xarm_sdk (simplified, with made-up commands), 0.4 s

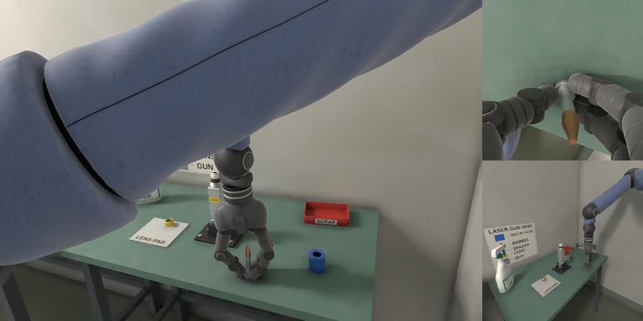R 471 -520 25, 0 -4 -100, -9 -100 4, 8, tips 0 -16 176, 15 15 178, -15 13 177. Base. Camera -152 -473 525, 93 -7 -36, -10 -99 -6
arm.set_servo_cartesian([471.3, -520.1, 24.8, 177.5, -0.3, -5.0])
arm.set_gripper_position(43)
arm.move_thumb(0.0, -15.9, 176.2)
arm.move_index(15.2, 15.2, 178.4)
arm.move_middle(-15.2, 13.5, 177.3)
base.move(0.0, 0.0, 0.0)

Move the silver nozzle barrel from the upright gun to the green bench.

arm.set_servo_cartesian([471.3, -520.4, 25.6, 177.5, -0.3, -5.0])
arm.set_gripper_position(82)
arm.move_thumb(0.0, -20.4, 176.5)
arm.move_index(15.2, 19.7, 178.6)
arm.move_middle(-15.2, 17.7, 177.6)
base.move(0.1, 0.0, 0.0)
